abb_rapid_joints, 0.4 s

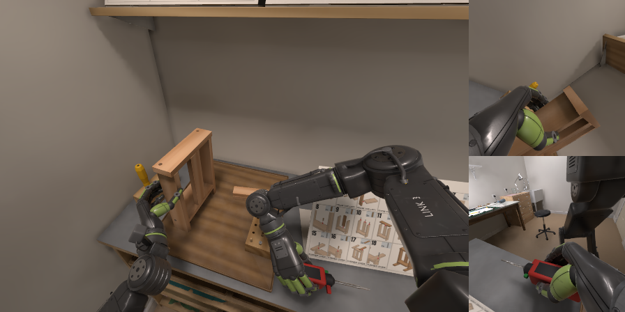R joints 85 35 -120 102 118 -99 -83, 257 -255 95, -25 -62 -74, -94 34 4, 36, tips 15 22 124, 20 73 125, 3 72 125, -13 71 122, -28 70 109. L joints 11 22 -42 119 130 54 -25, 516 82 226, 80 -59 1, -59 -80 -1, 53, tips 15 -12 124, 21 -80 125, 4 -81 125, -12 -81 122, -27 -76 109. Torso joints 454. Base. Head -13 38. Camera 106 -19 636, 77 -17 -61, -22 -98 0
T_ROB_R: MoveAbsJ [85.2,35.4,-119.9,102.1,117.7,-99.1,-83.5], vmax, fine, tool0;
T_ROB_R: g_MoveTo 35.6;
T_ROB_R: Set_thumb [15.2,22.1,124.1];
T_ROB_R: Set_index [19.9,73.4,125.3];
T_ROB_R: Set_middle [3.5,72.1,125.0];
T_ROB_R: Set_ring [-12.6,70.7,121.7];
T_ROB_R: Set_little [-27.6,69.5,108.9];
T_ROB_L: MoveAbsJ [11.4,22.2,-42.3,119.1,130.2,54.0,-25.2], vmax, fine, tool0;
T_ROB_L: g_MoveTo 53.2;
T_ROB_L: Set_thumb [14.9,-12.3,124.3];
T_ROB_L: Set_index [21.0,-80.2,125.5];
T_ROB_L: Set_middle [3.9,-80.8,125.3];
T_ROB_L: Set_ring [-12.0,-81.0,121.9];
T_ROB_L: Set_little [-27.3,-75.6,109.1];
Set_torso [454.0];
Set_base [0.0,0.0,0.0];
Set_head [-12.7,37.7];

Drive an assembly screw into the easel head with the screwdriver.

T_ROB_R: MoveAbsJ [95.1,44.0,-112.7,107.9,121.2,-97.2,-82.9], vmax, fine, tool0;
T_ROB_R: g_MoveTo 20.9;
T_ROB_R: Set_thumb [19.2,61.3,108.0];
T_ROB_R: Set_index [19.9,48.4,118.2];
T_ROB_R: Set_middle [4.1,59.5,121.0];
T_ROB_R: Set_ring [-12.0,66.0,120.6];
T_ROB_R: Set_little [-27.8,68.9,108.9];
T_ROB_L: MoveAbsJ [11.3,22.1,-42.3,118.7,130.0,53.8,-24.9], vmax, fine, tool0;
T_ROB_L: g_MoveTo 38.7;
T_ROB_L: Set_thumb [18.7,-65.3,104.3];
T_ROB_L: Set_index [20.2,-49.2,117.5];
T_ROB_L: Set_middle [4.4,-63.4,121.2];
T_ROB_L: Set_ring [-11.9,-73.1,121.0];
T_ROB_L: Set_little [-27.3,-75.9,109.1];
Set_torso [455.6];
Set_base [-0.2,0.0,0.0];
